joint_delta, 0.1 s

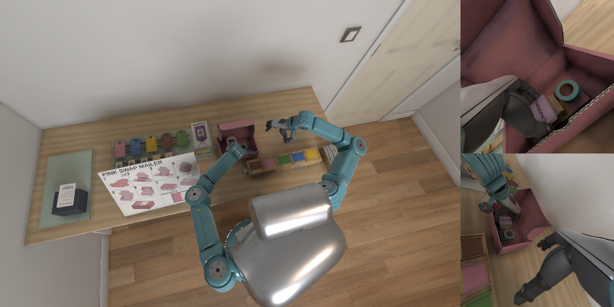R joints 56 72 -27 126 76 -88 31, 442 -320 198, -10 -3 -99, 97 24 -10, 96, tips 15 -13 123, 21 104 125, 4 106 125. L joints 80 -6 -84 68 38 -69 60, 557 -130 41, 0 0 -100, -94 34 0, 57, tips 16 -9 124, 21 -82 126, 4 -82 125. Torso joints 262. Base. Camera 133 191 1151, 33 -24 -91, -55 -84 2

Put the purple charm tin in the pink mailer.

R513480491487489488497500t500500500i500502499m500500500 L502501501503502497500502t500501500i500498500m500498500 B500500500
